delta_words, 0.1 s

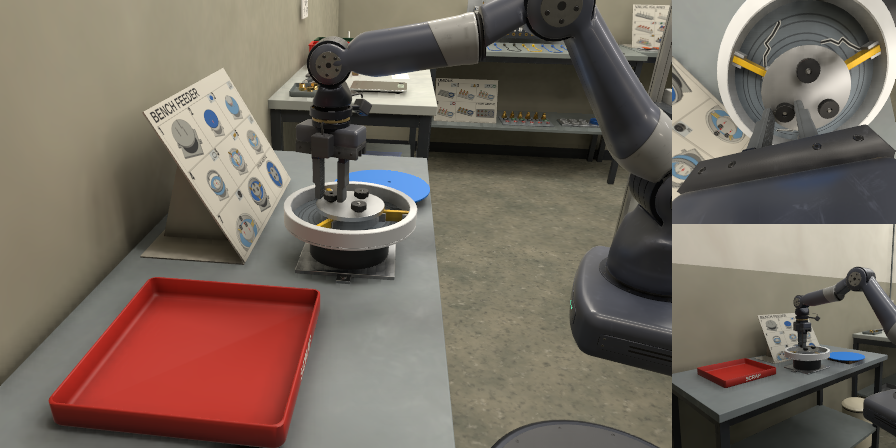R -4 361 901, 1 100 0, 92 -1 -40, 31. Camera 479, 1 42 91, 100 -1 0

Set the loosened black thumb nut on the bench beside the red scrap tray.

R right 0 ccw 30 close 31
